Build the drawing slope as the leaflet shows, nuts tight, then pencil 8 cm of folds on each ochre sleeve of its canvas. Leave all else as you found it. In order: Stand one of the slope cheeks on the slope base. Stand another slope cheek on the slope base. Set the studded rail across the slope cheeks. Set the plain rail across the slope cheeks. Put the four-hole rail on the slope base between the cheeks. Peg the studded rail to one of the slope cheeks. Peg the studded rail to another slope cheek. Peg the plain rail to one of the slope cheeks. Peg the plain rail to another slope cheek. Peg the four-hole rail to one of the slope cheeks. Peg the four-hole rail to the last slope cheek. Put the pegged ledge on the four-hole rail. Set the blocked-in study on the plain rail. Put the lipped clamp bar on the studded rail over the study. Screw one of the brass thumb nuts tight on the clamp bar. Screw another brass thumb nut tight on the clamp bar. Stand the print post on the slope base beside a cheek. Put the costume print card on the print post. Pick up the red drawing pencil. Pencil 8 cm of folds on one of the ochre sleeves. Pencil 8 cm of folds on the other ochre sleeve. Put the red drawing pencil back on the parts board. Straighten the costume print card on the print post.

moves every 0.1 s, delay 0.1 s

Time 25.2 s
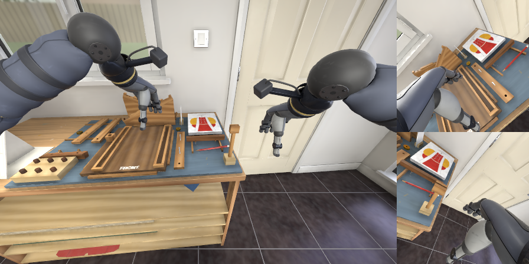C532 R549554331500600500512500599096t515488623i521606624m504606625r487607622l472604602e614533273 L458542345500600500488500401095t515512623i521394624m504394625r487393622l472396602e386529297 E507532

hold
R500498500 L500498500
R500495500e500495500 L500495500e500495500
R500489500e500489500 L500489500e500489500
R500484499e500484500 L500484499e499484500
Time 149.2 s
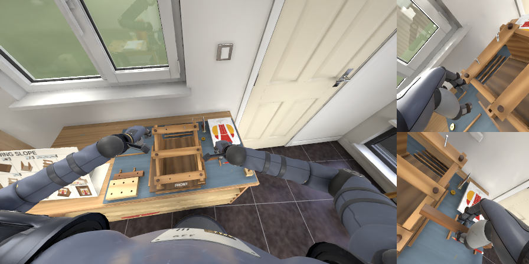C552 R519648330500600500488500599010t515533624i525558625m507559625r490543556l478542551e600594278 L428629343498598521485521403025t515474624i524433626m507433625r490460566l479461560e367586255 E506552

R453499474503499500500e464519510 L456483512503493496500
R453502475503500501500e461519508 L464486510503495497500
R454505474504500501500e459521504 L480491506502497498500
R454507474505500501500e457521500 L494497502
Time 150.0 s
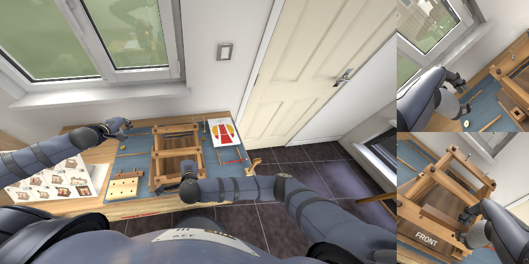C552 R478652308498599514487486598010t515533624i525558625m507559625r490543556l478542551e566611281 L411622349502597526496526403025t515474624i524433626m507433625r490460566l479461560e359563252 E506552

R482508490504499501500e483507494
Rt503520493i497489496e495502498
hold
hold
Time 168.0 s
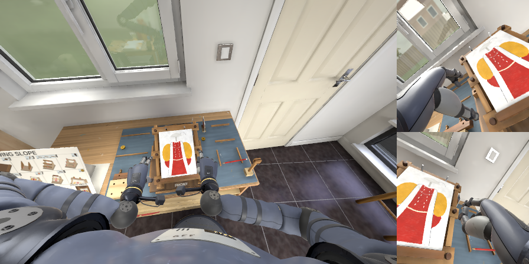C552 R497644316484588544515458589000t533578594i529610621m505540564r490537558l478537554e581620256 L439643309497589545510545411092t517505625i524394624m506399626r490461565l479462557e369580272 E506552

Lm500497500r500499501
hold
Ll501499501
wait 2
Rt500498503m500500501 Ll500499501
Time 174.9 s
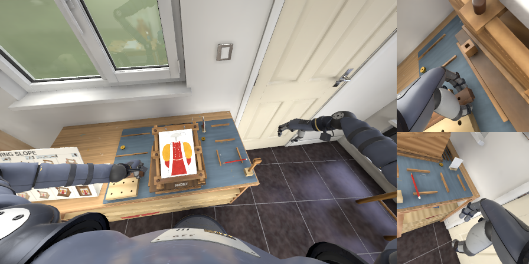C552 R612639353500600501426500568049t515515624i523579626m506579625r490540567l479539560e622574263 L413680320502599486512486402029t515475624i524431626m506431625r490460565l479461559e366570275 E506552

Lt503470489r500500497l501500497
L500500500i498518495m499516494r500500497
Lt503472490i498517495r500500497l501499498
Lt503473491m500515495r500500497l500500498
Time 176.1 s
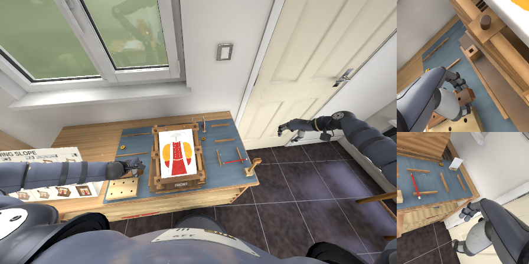C552 R613639353500600501426500568049t515515624i523579626m506579625r490540567l479539560e622574263 L413672320502599486512486402028t515476624i524432625m507432625r490458557l478459551e364565272 E506552

L500492501t502480495i499510498m499510497r499499499
Lt503479494
Lt503478494i498511497m499510496r500499499
Lt503479494
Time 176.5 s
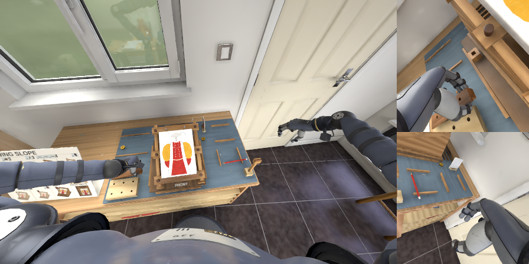C552 R612639353500600501426500568049t515515624i523579626m506579625r490540567l479539560e622574263 L413670320502599486512486402028t515476624i524432626m506432626r490458556l478458551e363564271 E506552

Lt502480495
hold
L501498498502500503500
L502494497506501508500t502479494
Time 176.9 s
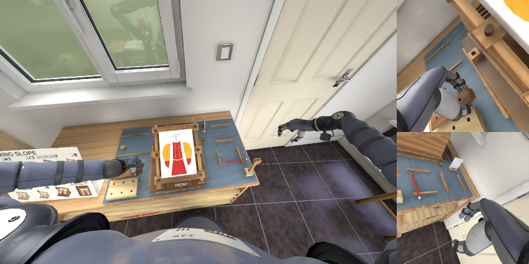C552 R613639353500600501426500568049t515515624i523579626m506579625r490540567l479539560e622574262 L413669320501599487512487402028t515476624i523432625m506432625r490457556l478458551e363565271 E506552

L502492503508501510500
L501494513507501509500
L499499524504501507500
L497503534502500504500
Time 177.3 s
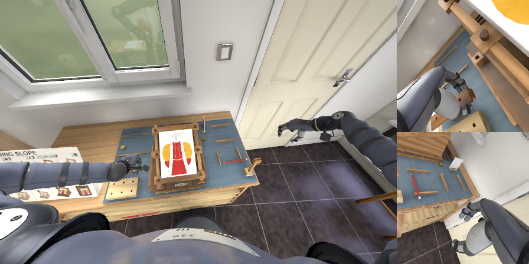C552 R612639353500600501426500568049t515515624i523579626m506579625r490540567l479539560e622574263 L413667324489599496511498401028t515476624i523432625m506432625r490457556l478458551e364567273 E506552

L496507535500500502500
L496512531500500502500e511507519
L497518521
L499522511
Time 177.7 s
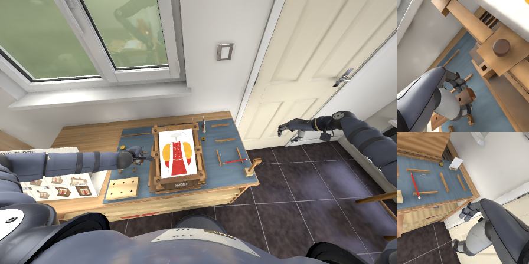C552 R613639353500600500426500568049t515515624i523579626m506579625r490540567l479539560e622573262 L411673339485599497512499401028t515476624i523432625m506432625r490457556l478458551e370571282 E506552

L500520504
L500512501
L500506500
L500504499
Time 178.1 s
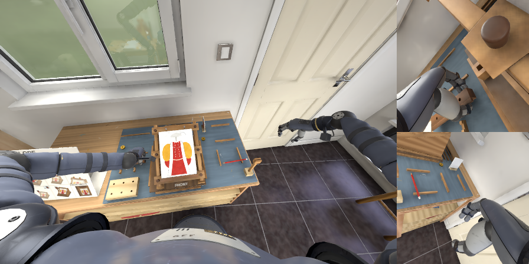C552 R613638353500600501426500568049t515515624i523579626m506579625r490540567l479539560e623573262 L411679340485599497512499401028t515476624i523432625m506432625r490457556l478458551e373575283 E506552

L500503500
hold
L500500500
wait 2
Lt501489498i500505499m500505499
L500499500t501500500i500501500m500501500
Lt500502500i500499500m500499500
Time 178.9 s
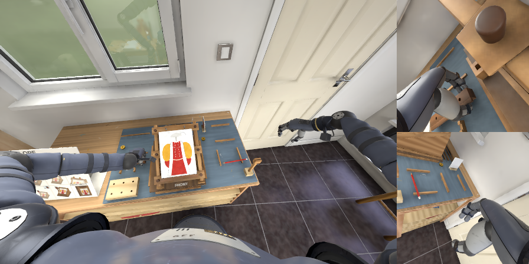C552 R613638353500600501426500568049t515515624i523579626m506579625r490540567l479539560e622573262 L411680340485599497512499401030t516477624i524432626m506432626r490457556l478458551e373576284 E506552

L499498500t500503500i500497500m500497500
L493495499500500499500t500503500i500496500m500496500
L486493498500500498500t500507500i500492500m500491500r500501502l500501501
L478494496501499495500t500508500i500490500m500489500r500503503l501503503
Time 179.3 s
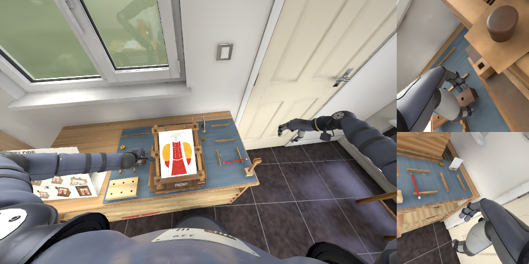C552 R612639353500600500426500568049t515515624i523579626m506579625r490540567l479539560e622573262 L408678340486599497512499401039t515481625i524427626m506427626r490458556l478459551e371574281 E506552

L471496495502499492500r500502506l501502505
L467497494502499491500r500501504
L470498495502500492500i500498500l500500502
L482499497501500495500r500500502l500500502
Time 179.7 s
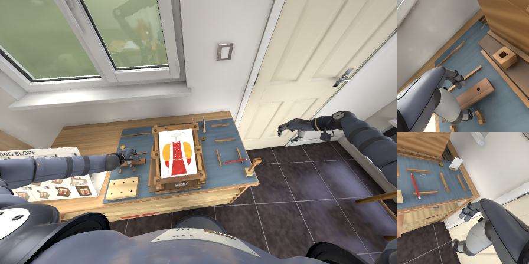C552 R613638353500600501426500568049t515515624i523579626m506579625r490540567l479539560e623574263 L396677338498600500512500401053t515487624i524419626m506419626r490460561l479461556e365568273 E506552

Lr500500502
Lr500500502
Lr500500502l501500502
Lr500500502
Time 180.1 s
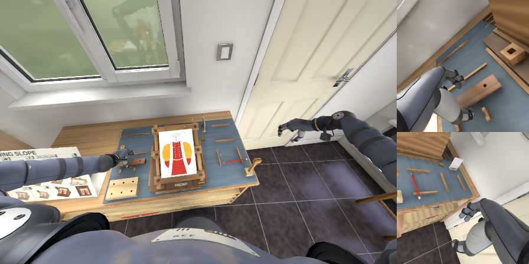C552 R612639353500600500426500568049t515515624i523579626m506579625r490540567l479539560e622573262 L394677338500600500513500401054t515488624i524419626m506418626r490460564l479461558e364568272 E506552

Lr500500502
L500501499t500491500i500508500m500509500l500500501
L500504499t500488500i500512500m500513500r500500501
L501507500501499500500t500488500i500512500m500513500
L501509500t500495500i500506500m500506500
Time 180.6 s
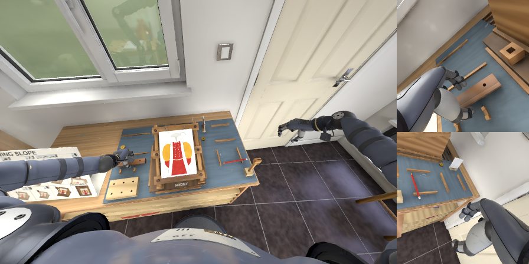C552 R613638353500600501426500568049t515515624i523579626m506579625r490540567l479539560e623573263 L394677337500600500513500401040t515481625i524425626m506426626r490460566l479461559e365568272 E506552

L500507500t500497500i500504500
L500504499t500494499i500504499m500505498
Lt501481495i499510497m500511496r500500498l500499498
Lt503471490i498515496m499515494r500500497l501500497
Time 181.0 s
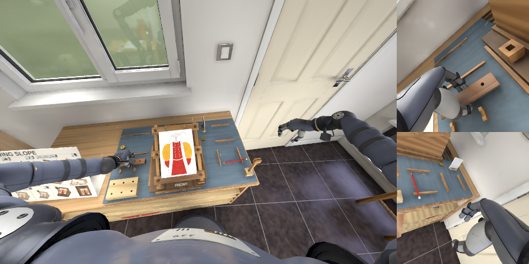C552 R613638353500600501426500568049t515515624i523579626m506579625r490540567l479539560e622574263 L394680338500600501514501401030t515477625i524431626m506431626r490460566l479461559e365570273 E506552

Lt502475492i498512497m499513495l501500497
Li498513497r500500497l501499497
L499499500t502478494i499512497r500500497l501500498
L499497500t502480494i499511497m500512496l500500498e500495503
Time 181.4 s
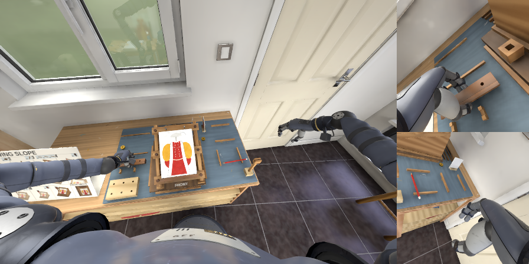C552 R612638353500600501426500568049t515515624i523579626m506579625r490540567l479539560e622573263 L394680337500600501513501401028t515475624i523432626m506432625r490460562l479460556e365570273 E506552

L500492501t502482495i499510497m500511496r500500497l500500498e499493502
L500487501t501484496i499509498m500510497l500500498
L502478500t501485496i499508498m499509497r500499497l500499498
L505464500502500500500l500499498
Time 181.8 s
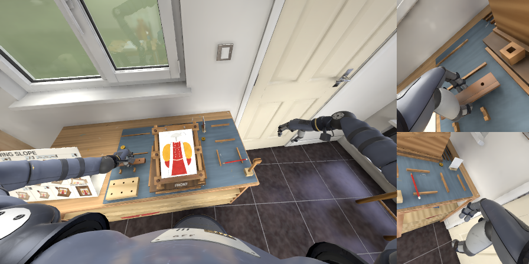C552 R613639353500600500426500568049t515515624i523579626m506579625r490540567l479539560e622574262 L394676337500600501514501401028t515476624i524432625m507432625r490460559l479460553e364566272 E506552

L509454501503501500500t501485496m499508497
L515451501503501500500r500499499l500499499
L523451503503501500500t501483496m500509497
R500500500 L528453505503500500500t502481495i499509498r499499499l500499499
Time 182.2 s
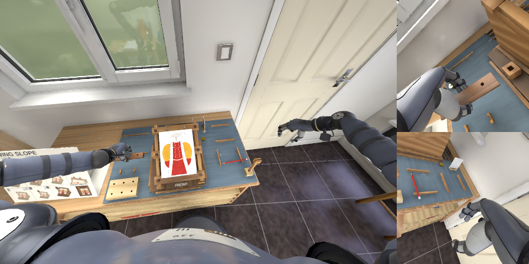C552 R613639353500600500426500568049t515515624i523579626m506579625r490540567l479539560e622574263 L398659338500600504513504401029t515476624i524432625m506432625r490459557l478459552e361559267 E506552

L532456507503500500500m500510497r499499499
L535459507503500500500
L538462509502501500500r500499499
L540465511502501500500
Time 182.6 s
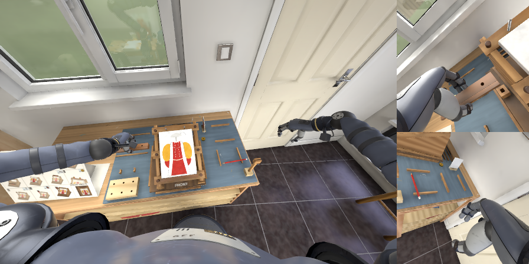C552 R612639353500600501426500568049t515515624i523579626m506579625r490540567l479539560e622574263 L414637341500600510513510401028t516476624i524432626m506433626r490458556l478458551e361556267 E506552

L542469514503500501500t501482496m500509497e512505532
L544473517
L546477519502500500500t501483496i499508498
L548483520503500500500t501484496m499508497
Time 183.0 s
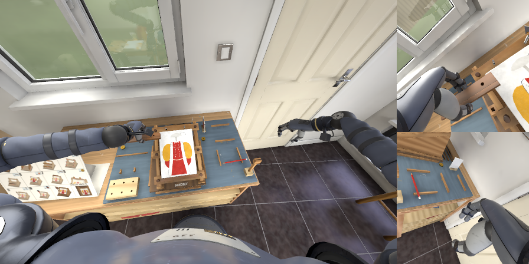C552 R612639353500600501426500568049t515515624i523579626m506579625r490540567l479539560e623574263 L430625347499599513512513402028t516476624i524432626m507433626r490457556l478458551e365558279 E506552

L549488520503500501500i499507498
L549491520503500501500t501485496
L547495519503500500500e538509539
L542499517503500500500e537507533
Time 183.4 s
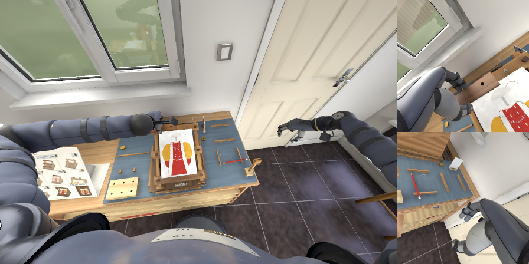C552 R612639353500600501426500568049t515515624i523579626m506579625r490540567l479539560e622574262 L454619357498598517512517402029t516477624i523432625m506433626r490457556l478458551e383565302 E506552

L529501512t501482496i499508498
L513501505t501480495i499509498m500509497
hold
L498499499
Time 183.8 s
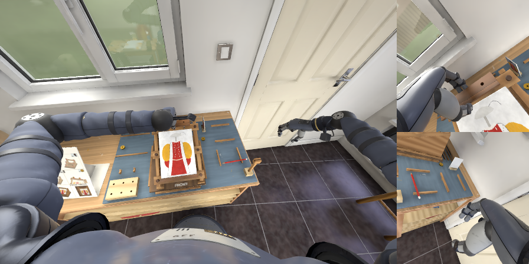C552 R612639353500600500426500568049t515515624i523579626m506579625r490540567l479539560e622573262 L465619361498598519512519403028t516476624i523432625m506433626r490457556l478458551e390566307 E506552

Lt501482496
hold
hold
L500500501t500483496i500508498m500508497
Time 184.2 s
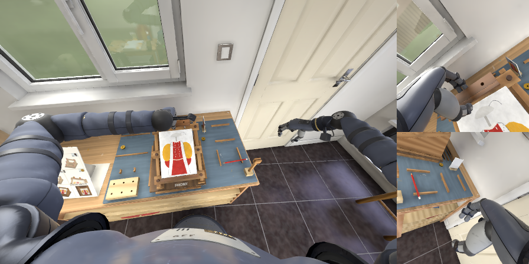C552 R612638353500600501426500568049t515515624i523579626m506579625r490540567l479539560e622573262 L465619361498598519512519403028t516477624i523433625m506433626r490457556l478458551e390566307 E506552

Lt500484496
Lt500485496i499507498
Lm499507498
Lt501486497
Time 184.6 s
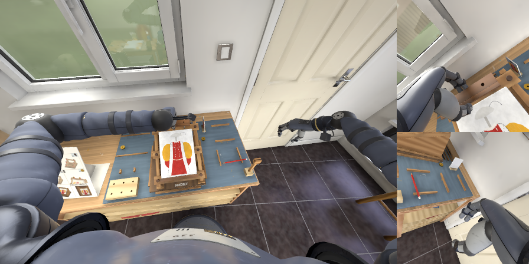C552 R612638353500600501426500568049t515515624i523579626m506579625r490540567l479539560e623574262 L465619361498598519512519403029t515477624i524433625m507433626r490457556l478458551e390566307 E506552

L501501500t502484496m499508497
L500507504501499501500t502482496i499508498
L499513507502498501500m500509497
L499513505
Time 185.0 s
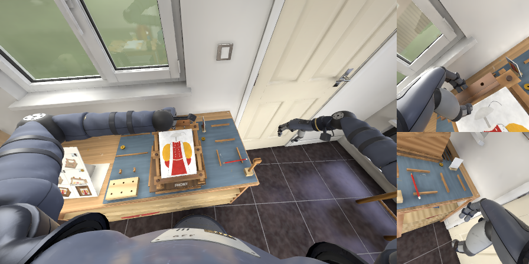C552 R612639353500600501426500568049t515515624i523579626m506579625r490540567l479539560e622574263 L464621362497598520513520403028t515477624i523433625m506433626r490457556l478458551e391568308 E506552

L500509502
L500504498
L500502495502500500500
L500503495507500501500t501484496m500508497
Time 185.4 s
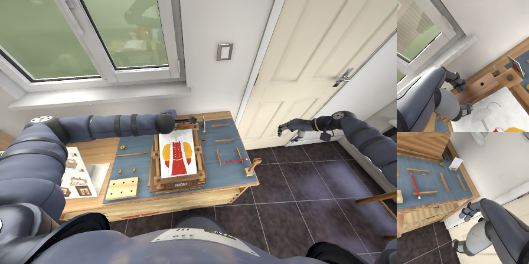C552 R612639353500600501426500568049t515515624i523579626m506579625r490540567l479539560e622574262 L464625363497598521514522403028t515476624i523433625m506433626r490457556l478458551e392570307 E506552

L500504495512500502500
L501504496515500502500
L500504498515500502500e505509499
L500502499510500501500
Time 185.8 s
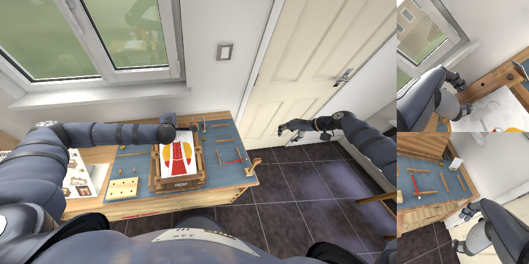C552 R612639353500600500426500568049t515515624i523579626m506579625r490540567l479539560e622573262 L464626362495593536513537408028t515477624i523433625m507433626r490457556l478458551e392573306 E506552

hold
hold
hold
L500506503
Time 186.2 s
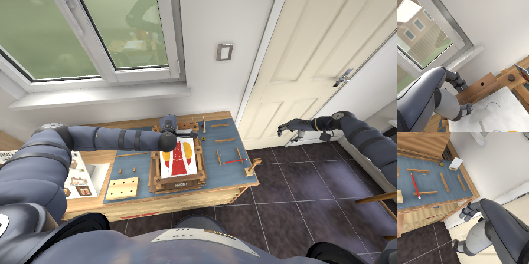C552 R612639353500600500426500568049t515515624i523579626m506579625r490540567l479539560e622574262 L464627362494589544513545411028t515477624i523433625m507433626r490457556l478458551e393575306 E506552

L499512506
L499513507
L499510505
hold
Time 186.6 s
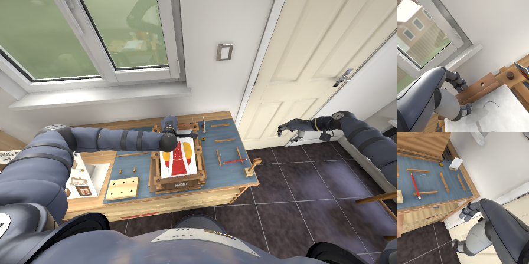C552 R612639353500600501426500568049t515515624i523579626m506579625r490540567l479539560e622574262 L464631364494590544512545411029t515477624i523433625m507433626r490457556l478458551e394577306 E506552

L500501500
hold
hold
Lt502487497i500506499m499506498
L499500500t501496499i500502499m500502499
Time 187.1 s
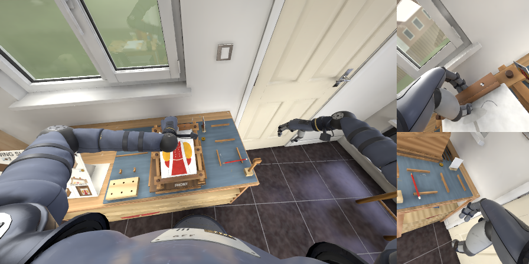C552 R612639353500600501426500568049t515515624i523579626m506579625r490540567l479539560e622574263 L464632365494590544513545411028t515477624i523433625m507433626r490457556l478458551e394577306 E506552

Lt500501500i500499500m500499500
L500499500t500502500i500498500m500498500
L500498500t499503500i500497500m500497500
L500496499t500504500i500496500m500496500
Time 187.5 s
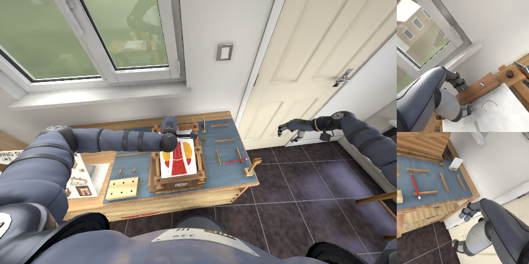C552 R612639353500600501426500568049t515515624i523579626m506579625r490540567l479539560e622574263 L464632364494590544513544411033t515479624i524431625m506431626r490457556l478458551e394577306 E506552

L501489495t500509500i500491500m500491500r500502504l500502504
L498483492499499500500t500506500r500501504l500501503
L483486493494495499500t500503500r500502507l501502506e487487496
L467493497489491498500e480483491
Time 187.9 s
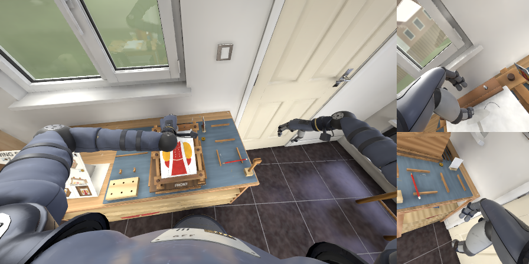C552 R612639353500600500426500568049t515515624i523579626m506579625r490540567l479539560e622574262 L463627362494590542514543411048t515486624i524422625m506422626r490459559l478460554e391574305 E506552

L456498500487489497500r500500504l500500503e475484485
L451503501486489497500r500500502l500500502e473485481
L448506501487489497500r500500502l500500502e474485479
L448509502488490497500r500500502l501501502e477486479
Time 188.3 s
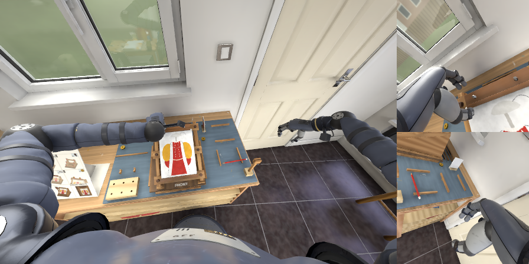C552 R612639353500600500426500568049t515515624i523579626m506579625r490540567l479539560e622574262 L443627361492597523530524408049t515486624i524421625m506421626r490459564l478460558e380567297 E506552

L450513503490491497500
L451517504491492498500r500500501
L452522505492493498500
L454526507494494498500
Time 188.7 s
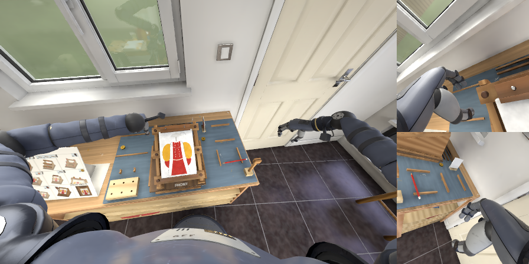C552 R612639353500600501426499568049t515515624i523579626m506579625r490540567l479539560e622574263 L424633362494599508542510410049t515486624i524421625m506421626r490459566l479461559e373564291 E506552

L457530507495494498500
L458532507496495499500e497501495
L459533506497496499500
L460533505498497499500
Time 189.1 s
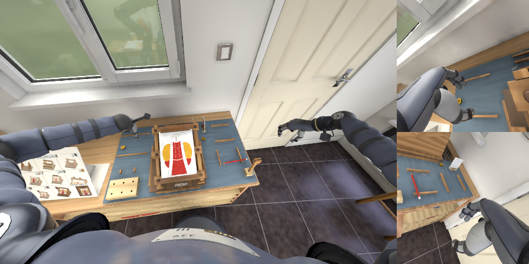C552 R612639353500600501426500568049t515515624i523579626m506579625r490540567l479539560e622574263 L402647366497600499550501414049t515486624i524421625m506421626r490460566l479461559e371565286 E506552

L460533503499498499500
L460533502501498499500
L459533500
L460532499502499499500
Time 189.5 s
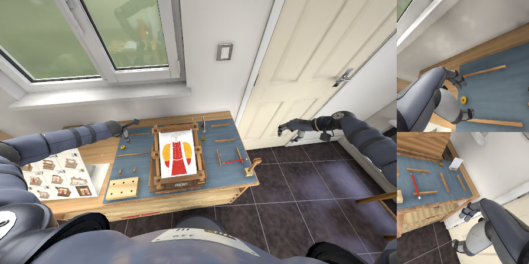C552 R612639353500600501426500568049t515515624i523579626m506579625r490540567l479539560e622574262 L385662367499600497553498415049t515486624i524421625m506421626r490460566l479461559e371570285 E506552

L465529498
L473525498502500500500e505510502
L485515499e504505502
L495505499
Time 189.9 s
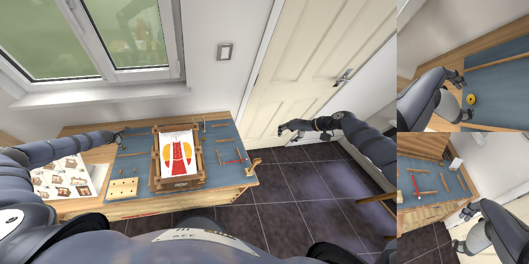C552 R612639353500600501426500568049t515515624i523579626m506579625r490540567l479539560e623574262 L372673366500600499554499416049t515486624i524421625m506421626r490460566l479461559e373573285 E506552

hold
hold
L501512500501500500500t500496500i500504500m500505500
L501524500t500488500i500512500m500513500
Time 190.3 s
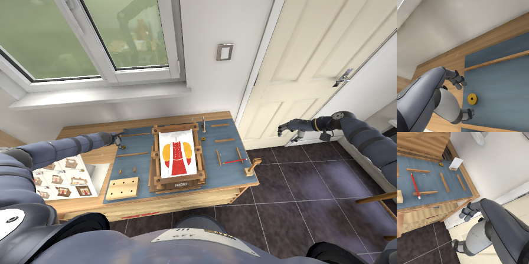C552 R612639353500600501426500568049t515515624i523579626m506579625r490540567l479539560e622574263 L370675366499600500554500416049t515486624i524421625m506421626r490460566l479461559e374576286 E506552

L501522500t500488500i500512500m500513500
L500513501t500489500i500512500m500508500
Lt500497500i500506500m500505500
L500501499t500497500
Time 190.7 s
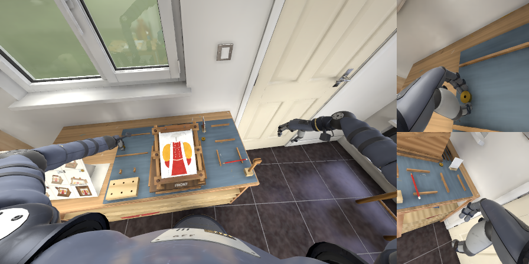C552 R612639353500600500426500568049t515515624i523579626m506579625r490540567l479539560e622574262 L371684366500600500554500416023t515473625i524435626m506434626r490460566l479461559e377580287 E506552

Lt501495499i499503499m500504499
Lt502483495i499508497m500508496r500500497l500499498
Lt502485495m500507496l501500497
Lt501485496i499508498m500507497r500500497l501500497
